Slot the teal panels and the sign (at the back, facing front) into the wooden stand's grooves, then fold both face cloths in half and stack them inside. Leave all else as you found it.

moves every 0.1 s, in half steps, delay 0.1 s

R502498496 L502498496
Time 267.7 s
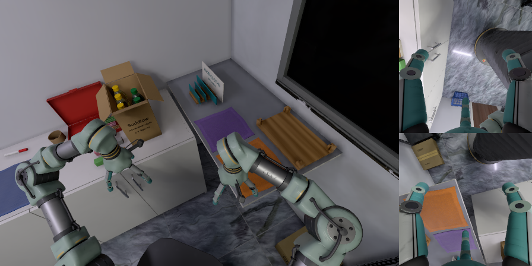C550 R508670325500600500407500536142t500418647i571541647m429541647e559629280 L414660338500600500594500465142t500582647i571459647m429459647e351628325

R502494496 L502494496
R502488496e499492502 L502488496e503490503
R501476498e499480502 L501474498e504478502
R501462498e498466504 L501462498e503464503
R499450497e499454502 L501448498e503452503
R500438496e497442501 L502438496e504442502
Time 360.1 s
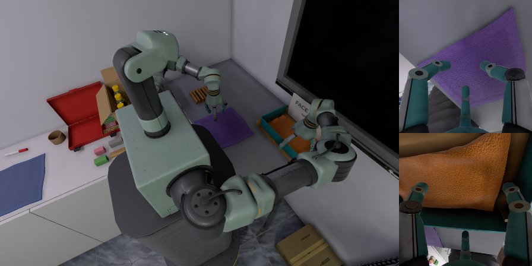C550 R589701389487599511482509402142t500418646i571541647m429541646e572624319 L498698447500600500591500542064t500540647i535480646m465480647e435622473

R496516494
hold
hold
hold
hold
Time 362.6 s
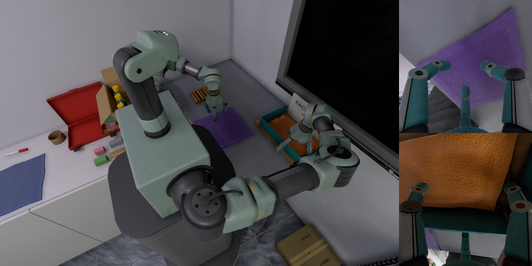C550 R586703388488599511483509402142t500418646i573542646m429541646e573625316 L498698447500600500591500542064t500540647i535480646m465480647e435622473

R490504494i490501503
R488504493
R486504492i489500503
R486502492
R484502491
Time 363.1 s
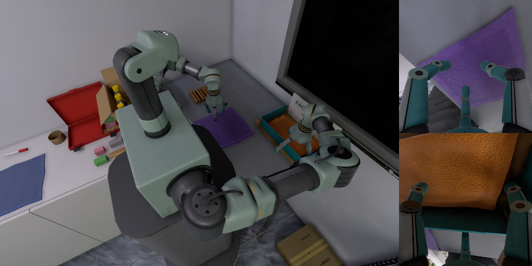C550 R585703387489599511483509402142t500418646i572542646m429541646e573625315 L498698447500600500591500542064t500540647i535480646m465480647e435622473

R483502493i489500503
R483502493
R485502494i489500503
R485502494
R485502494
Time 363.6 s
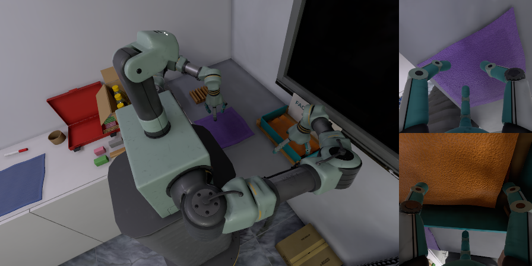C550 R583703387489599511483509402142t500418646i571541646m429541646e573624314 L498698447500600500591500542064t500540647i535480646m465480647e435622473

R485502494
R483502493i490501503
R483502493
R483502493
R485504494
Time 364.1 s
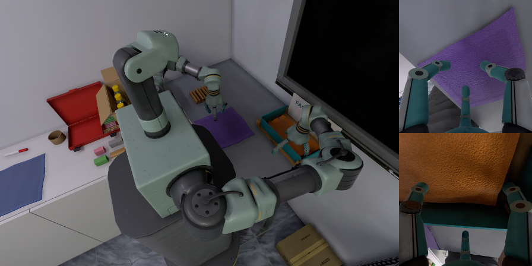C550 R582703386489599511483509402142t500418646i571541646m429541646e573624314 L498698447500600500591500542064t500540647i535480646m465480647e435622473

Ri489500504
hold
hold
R486502492501504507500
R481502492
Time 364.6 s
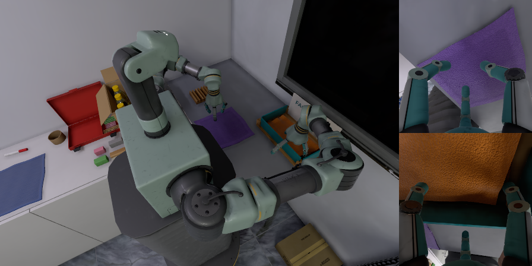C550 R581703386489599511483509402142t500418646i572541647m429541646e574624313 L498698447500600500591500542064t500540647i535480646m465480647e435622473

R480502492
R480502492501504507500i488501503
R482504491
R488502493
R488502493i495499501
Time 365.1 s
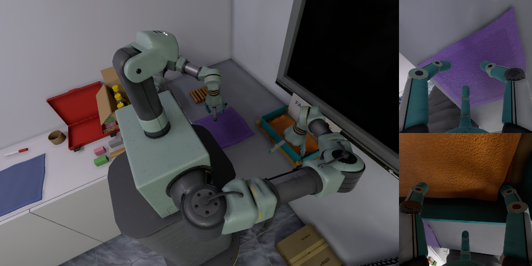C550 R578703386487599511481508402142t500418646i566541648m429541646e574624312 L498698447500600500591500542064t500540647i535480646m465480647e435622473

R488502493i496500501
R488502493
R488502493i497500500
R487502490i497500500
R487502490i498501500
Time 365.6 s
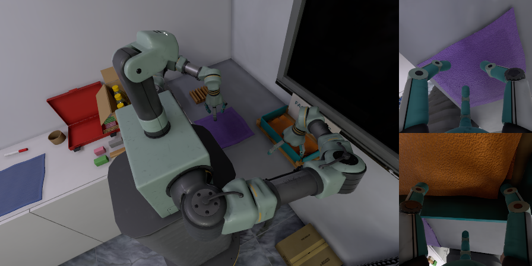C550 R577703385487599511481508402142t500418647i568540647m429541646e574625311 L498698447500600500591500542064t500540647i535480646m465480647e435622473

R489500491
R488500493i498502501
R488500493
R488500493
R489500491i497501500
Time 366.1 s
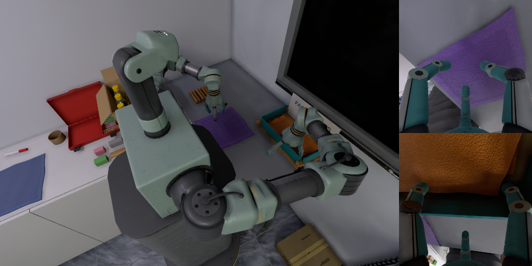C550 R575703384487598511481509402142t500418647i571541647m429541646e575625310 L498698447500600500591500542064t500540647i535480646m465480647e435622473

R489500491
R489500491
Ri498501501
R493496495
R499490497
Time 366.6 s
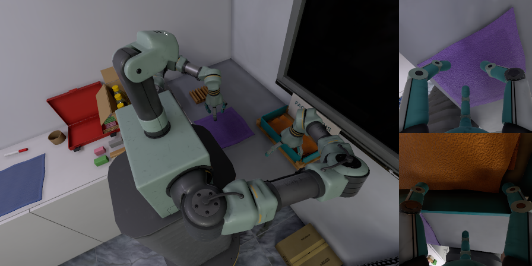C550 R574703384486598511481508402142t500418646i571541647m429541646e575625309 L498698447500600500591500542064t500540647i535480646m465480647e435622473

R503478499
R508466501
R510452502i501500499
R510444502i502499499
R508450501
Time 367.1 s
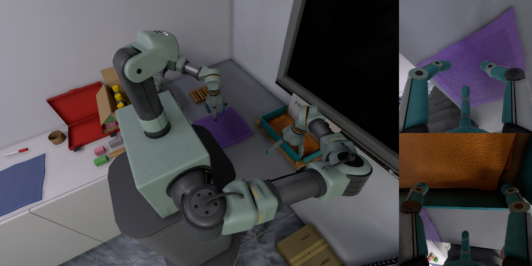C550 R576696384486598512480509402142t500418646i570541647m429541646e575621309 L498698447500600500591500542064t500540647i535480646m465480647e435622473

R504466500
Ri501500500
R501490498
hold
hold
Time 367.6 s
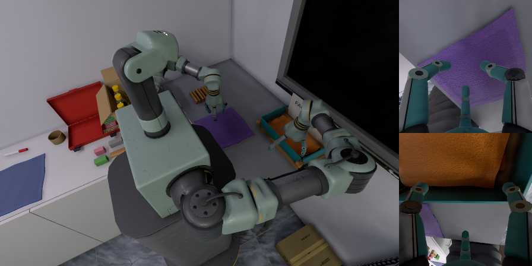C550 R576693384486598511480509402142t500418646i571541646m429541646e575618309 L498698447500600500591500542064t500540647i535480646m465480647e435622473

hold
R514508503
R529520510
R539534511499500502500
R539540511
R527540509
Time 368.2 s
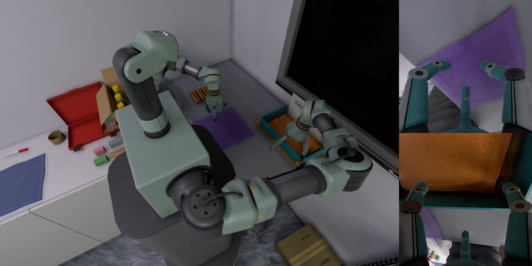C550 R580697386485598511481508402142t500418646i571541647m429541646e574621313 L498698447500600501591500542064t500540647i535480646m465480647e435622473

R516534504
R506526500
R501518498
R499514497
R499514497
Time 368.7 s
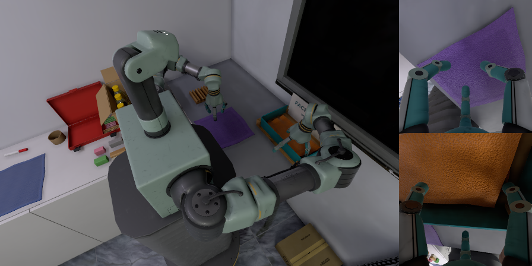C550 R583702387485598511480508402142t500418646i571541646m429541646e573625315 L498698447500600500591500542064t500540647i535480646m465480647e435622473

R498512495502500501500
hold
R494510493 L502498496
R492508493
R490508492i499498501
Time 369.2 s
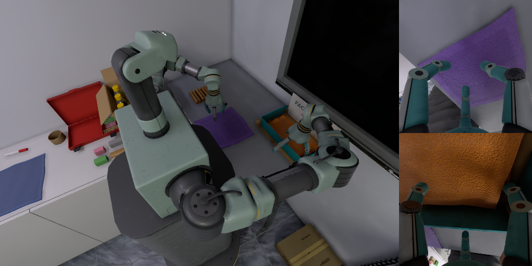C550 R583703388487599510481508402142t500418646i572542646m429541646e573625316 L498698446500600500591500542064t500540647i535480646m465480647e436622473

R489508489
R489508491
R487506490
R487506490i496500502
R485506489i494501502
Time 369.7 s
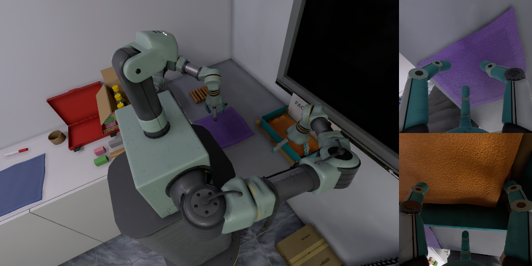C550 R582703387487599511481508402142t500418646i575539645m429541646e573625315 L498698446500600500591500542064t500540647i535480646m465480647e436622473

R485506489i493502503
R485506489i491503503
R483506489i489503503
R483506489i488504503
R483506489i486505504
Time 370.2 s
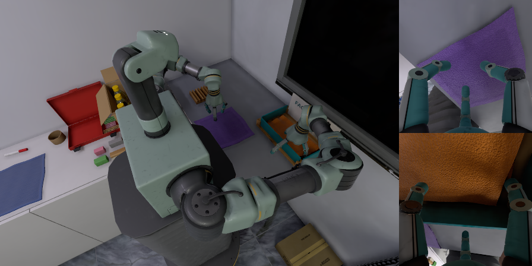C550 R580703386487599511482509402142t500418646i577538645m429541646e574625313 L498698446500600500591500542064t500540647i535480646m465480647e436622473

R483506489i485505504
R480504490i484506504
R480506490i483505504
R480506490i483505504
R482506491i483504504
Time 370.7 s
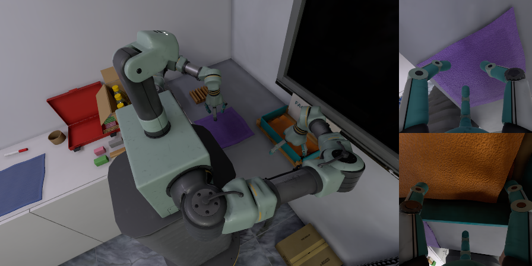C550 R579703386487599511482509402142t500418646i574541645m429541646e574624312 L498698446500600500591500542064t500540647i535480646m465480647e436622473

R480504490
R480504490i483503504
R480506490
R482506491i484501504
R482506491
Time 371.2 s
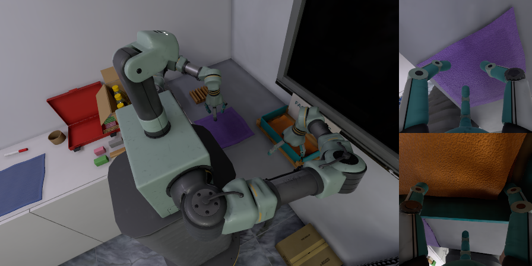C550 R577703385487599511482508402142t500418646i571543646m429541646e574624311 L498698446500600500591500542064t500540647i535480646m465480647e436622473

R482506491i485500504
R480504490i485499505
R480504490
R480504490i485499505
R482504491
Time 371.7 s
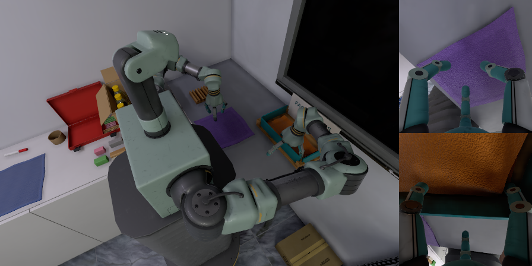C550 R575703384487599511482508402142t500418646i571542647m429541646e575624310 L498698446500600500591500542064t500540647i535480646m465480647e436622473

R488500493i485499504
R493494495
R501482498i485499504
R507468503
R517446507
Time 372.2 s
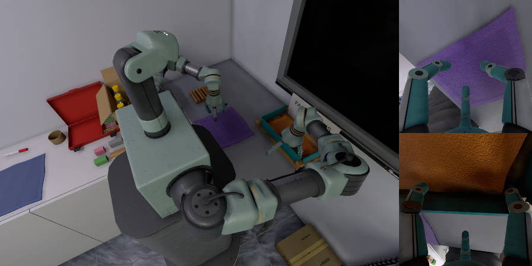C550 R575701384486598511481508402142t500418646i561542650m429541646e575623310 L498698446500600500591500542064t500540647i535480646m465480647e436622473

R526428511i496500501
R528422511i507499498
R525430512i512500497
R516450509i512500496
R509470504i508501497
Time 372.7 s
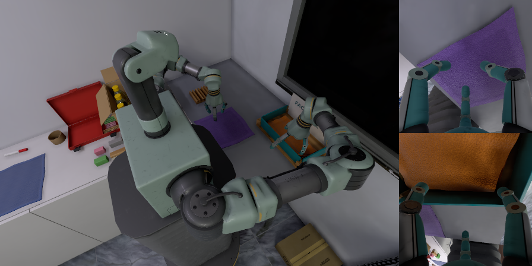C550 R580689387485598512480508402142t500418647i567541648m429541646e575616312 L498698446500600500591500542064t500540647i535480646m465480647e436622473

hold
hold
Ri501500500
hold
Rt500505500i496497500m505498500
R500498496498508499500t500513500i489493500m511494500
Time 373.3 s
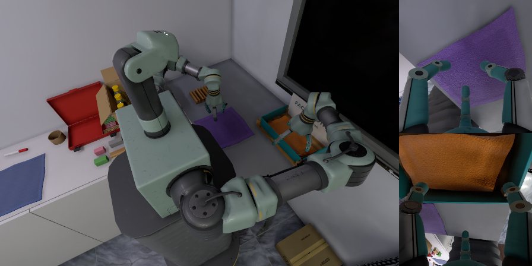C550 R580688387485598512480509402142t500421647i568540647m432540647e575615312 L498698446500600500591500542064t500540647i535480646m465480647e436622473

R505498493497518497500t500512500m511494500
R508500490495530496500t500510500i490494500m510494500
R513500488493540495500t500506500i490494500m510494500
R514500486493546495500t500505500i490494500m510494500
R516498487492550494500t500505500i490494500m510494500
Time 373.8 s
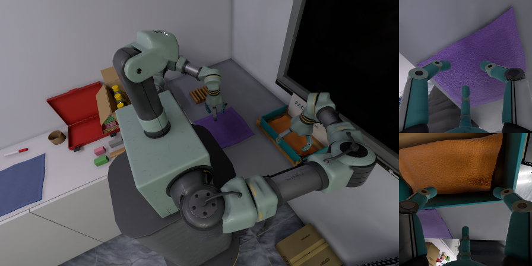C550 R583688386490599511460506409107t500435647i552530647m449530647e575615311 L498698446500600500591500542064t500540647i535480646m465480647e436622473

R516498487492552494500t500506500i490494500m510494500
R516498487492552494500t500508500i490494500m510494500
R516500487491552496500t500509500i490494500m510494500
R516500487491552496500t500509500i490494500m510494500
R516500487490552498500t500509500i496498500m504497500
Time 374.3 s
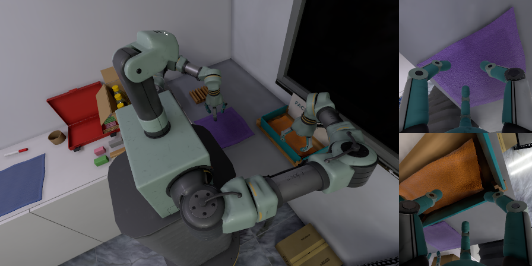C550 R586688384495600508434502425079t500446647i539522647m461522647e575614311 L498698446500600500591500542064t500540647i535480646m465480647e436622473

R515500489490550498500t500508500i496498500m504498500
R515500489490550498500t500511500
R513498488490548498500t500502499i494497499m506497499
R511498489492540499500t500509498i485492496m514492496
R510498491494528500500t500502500i498499500m502499500
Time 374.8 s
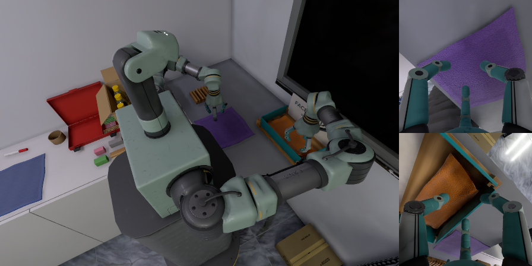C550 R589689382498600502413499450060t500457646i531518646m469518646e574614313 L498698446500600500591500542064t500540647i535480646m465480647e436622473

R505498493496520500500t500511499i492495498m508495498
R504498495t500500501i508504502m492504502
R502498496498508499500
R500498496
hold
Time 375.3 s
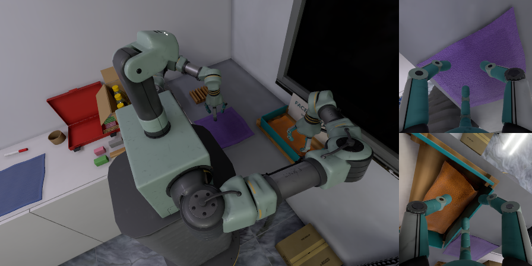C550 R590689382498600500409498459062t500461647i534519647m466519646e574614314 L498698446500600500591500542064t500540647i535480646m465480647e436622473

Ri501501500m499501500
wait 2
R476496505
R453496515
R421494528
R396494537e487506531
